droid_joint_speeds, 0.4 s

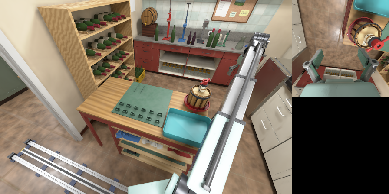R joints 45 110 195 195 0 -110 151, 619 -562 385, 0 -1 -100, 27 96 -1, 96. Torso joints 623. Base. Camera 37 157 828, 72 -11 -69, -15 -99 0

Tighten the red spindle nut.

done
